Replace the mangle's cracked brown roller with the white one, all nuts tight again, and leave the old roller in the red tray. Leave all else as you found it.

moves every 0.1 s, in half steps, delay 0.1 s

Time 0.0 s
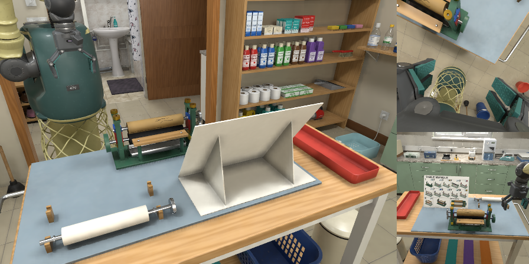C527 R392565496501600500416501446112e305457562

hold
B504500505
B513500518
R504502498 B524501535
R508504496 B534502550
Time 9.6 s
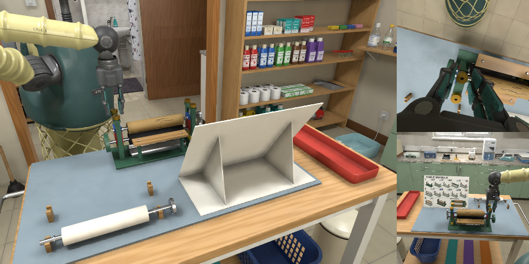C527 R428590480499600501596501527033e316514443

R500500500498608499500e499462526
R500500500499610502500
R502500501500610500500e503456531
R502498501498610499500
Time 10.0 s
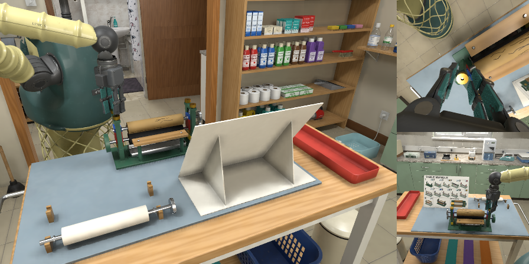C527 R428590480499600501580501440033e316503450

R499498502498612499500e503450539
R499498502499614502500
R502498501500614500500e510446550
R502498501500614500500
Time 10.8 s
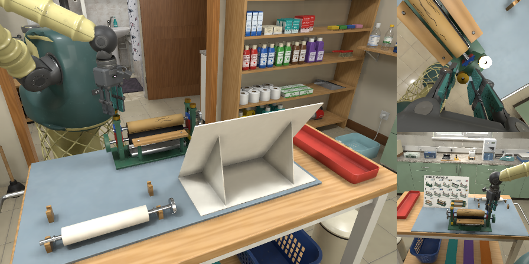C527 R428590480501600500429501429033e321478475

R499498502500620500500
R500498500498620499500e541442597
R500498500497620500500
R500498500499620502500e553454605
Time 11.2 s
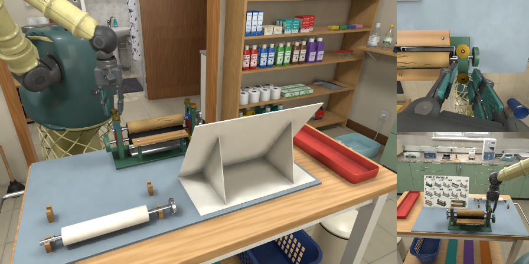C527 R428590480501600500400501500033e327468491

R502498501500620500500
R500498500498612499485e555470599
R500498500497572500500
R499498502499522502500
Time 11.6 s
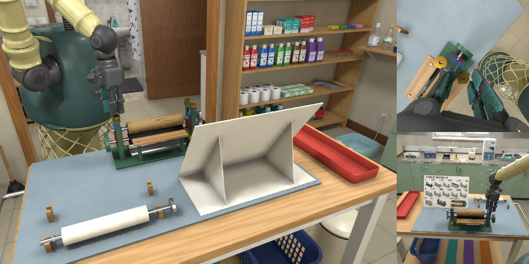C527 R428590480500600499442501581027e340459516

R500500500500458500500
R500500500501406498500e447524411
R500502500503382500497
R500502500503378500500e439546383
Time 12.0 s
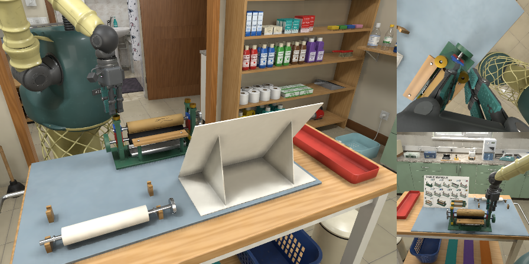C527 R428590480500600499415501553020e332463503

R502502501502378501500e443554384
R502502501501376498500
R502502501503378500500e455566395
R502502501503378500500
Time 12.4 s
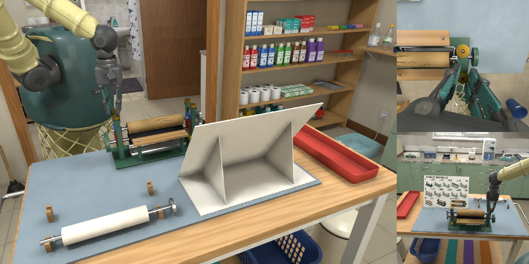C527 R428590480500600499403500477020e324471486

R502502501503376500500e466572406
R502502501503378500500
R503502503503382500500e478570424
R503502503503382500500
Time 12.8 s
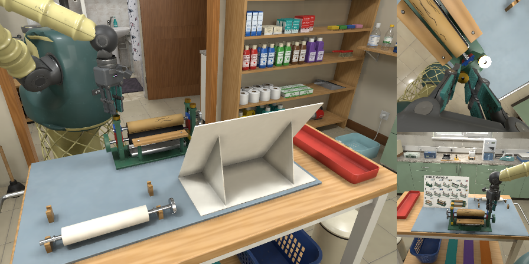C527 R428590480500600500467500405020e317489463

R503502503503384500500e486566439
R503502503503384500500
R503502503503386500500
R503502503503386500500e493556455
